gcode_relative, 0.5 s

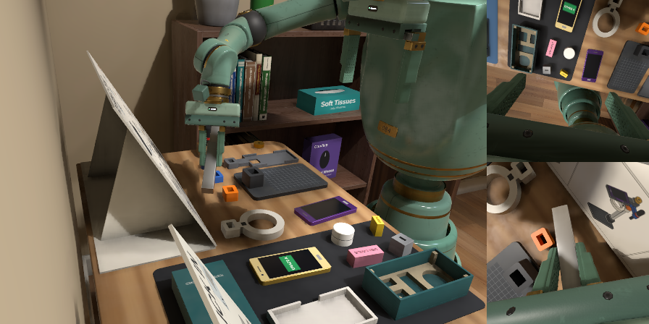R 551 -82 71, 16 33 -93, 90 -45 0, 23. L 398 184 292, 0 0 -100, 0 -100 0, 110. Base. Camera 837 647 432, -40 -81 -42, -90 42 5

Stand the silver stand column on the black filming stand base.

T1 G91 G1 X-31.3 Y2.6 Z35.3 A-22.4 B11.7 C-27.1 S12.0
